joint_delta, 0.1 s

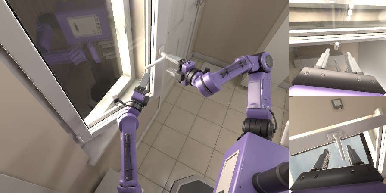R joints 146 62 70 128 17 111 139, 513 -283 1339, 88 -40 -25, -21 15 -97, 56. L joints 80 11 117 75 -35 -29 -153, 579 -177 1305, 15 -98 15, -23 12 97, 50. Torso joints 782. Camera 327 265 1901, 29 -49 -82, -87 -49 -1

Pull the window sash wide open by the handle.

R556641500550517495395500 L556393472374499508524496
